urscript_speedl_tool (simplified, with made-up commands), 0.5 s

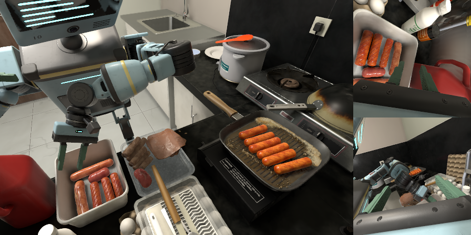R -440 242 380, 100 7 3, 2 4 -100, 110. L -318 458 316, -23 76 -61, -74 -54 -40, 39. Camera 640, -1 66 75, 100 2 0

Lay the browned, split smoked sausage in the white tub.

right: speedl(in_tool([0.000, 0.000, 0.000, 0.00, 0.00, 0.00]), a=5)
right: rq_move(0)
left: speedl(in_tool([-0.001, -0.001, -0.014, -0.01, 0.02, -0.01]), a=5)
left: rq_move(165)
